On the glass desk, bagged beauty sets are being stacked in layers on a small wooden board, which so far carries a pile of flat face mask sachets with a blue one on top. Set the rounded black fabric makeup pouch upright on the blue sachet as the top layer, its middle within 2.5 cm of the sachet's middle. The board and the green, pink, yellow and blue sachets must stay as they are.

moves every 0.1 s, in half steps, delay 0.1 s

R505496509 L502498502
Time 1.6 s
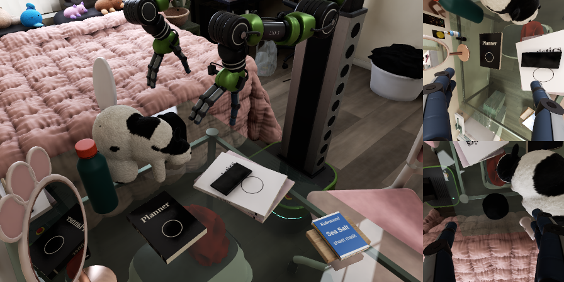C539 R465622492500600500423500437126t500425646i512574647m488574647e503536545 L503622426463588470568548556126t500575645i512426647m488426647e579575488

Lt500502499i500498499m500498499
Lt500510495i500490495m500490495
Lt500520488i500480489m500480489
Lt500524483i500475484m500475484
R507496507 Lt500519486i500480486m500480486
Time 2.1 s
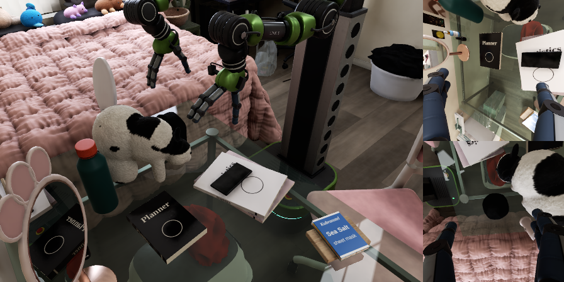C539 R465622492500600500423500437126t500425646i512574647m488574647e503536545 L503622426463588470568548556126t500588639i512414641m488414641e579575488

Lt500511491
Lt500505496
hold
Lt500500499i500500499m500500499
R502492504498500502500 L501498506500496504500t500490507i500510506m500510506
R496486498496500504500 L499502512499492508500t500487509i500513508m500513508
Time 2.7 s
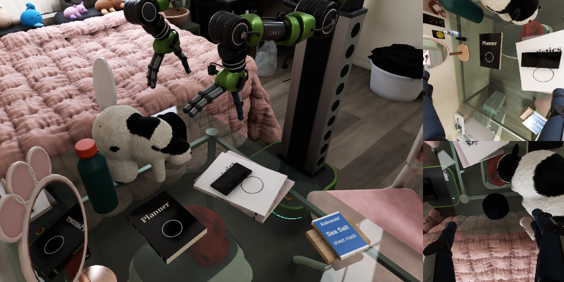C539 R465622492500600500423500437126t500425646i512574647m488574647e503536545 L503622426463588470568548556126t500603627i512398629m488398629e579575488

R487474489493500507500 L494504521499486514500t500487509i500513508m500513508
R482464480489500509500e496500500 L491508531500478518500t500489508i500511508m500511508
R475452471487502511500e502502504 L488510541501470524500t500496502i500504502m500504502
R470444465483502512500e500502502 L487510549503466526500t500485507i500512506m500512506
R466436458480502516500e498494498 L486508555507466529500t500496502i500503502m500503502
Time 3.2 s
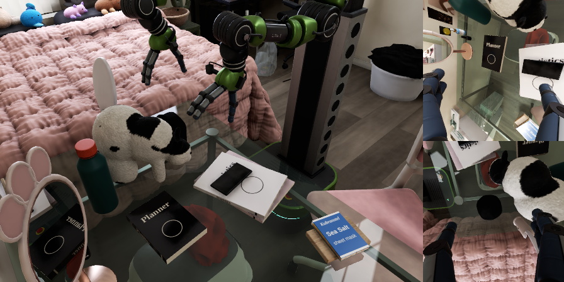C539 R461617487496600495423493437126t500425646i512574647m488574647e503536545 L501623430458584465556554563126t500586639i512414640m488414640e582579493

R465432456480500516500e494476497 L486506559509466529500t500485507i500511506m500511506
R466430456480500516500e495470493 L487506563513466528500t500505499i500498500m500498500
R466428458480500516500 L489506567515464528500t500503499i500499500m500499500
R466426458480502516500 L488506571517466526500t500508496i500495497m500495497
R466426460480502516500 L488506575519466526500i500497498m500497498
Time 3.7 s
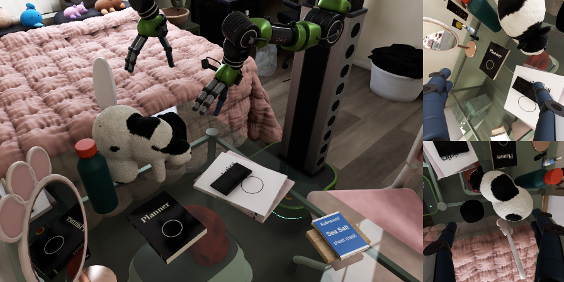C539 R453604477485597481424476440126t500425646i512574647m488574647e502534544 L498625442452577459526558578126t500581642i512420643m488420643e590587502

R468424460480502516500 L487506579522468524500t500502499
R470424463480502514500 L487506583523468525500
R473428467482500514500 L487506585526470523500
R475432471485500512500 L484506589528470521500
R482444478487500511500 L480510594530472519500
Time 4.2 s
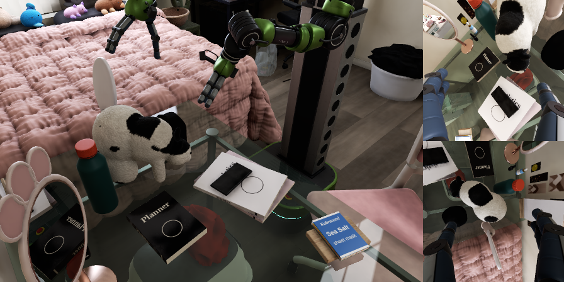C539 R445588467474591468427460445126t500425646i512574647m488574647e501528543 L495626459449575458496546589126t500584640i512417641m488417641e597593510

R488456485489500509500 L477514600532474520500
R493472491 L473518606534474518500
L466524611535476516500
R502492502 L460532614535478514500
L452540613531480511500
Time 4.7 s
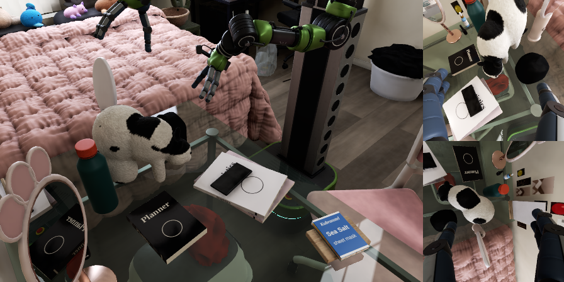C539 R442580462469587462429453448126t500425646i512574647m488574647e501525542 L489630480447577465472523593126t500584640i512417641m488417641e602595518

L446552607527484509500
L441562600523488509500
L437570584517492506500
L434578567512494503500
L443574542
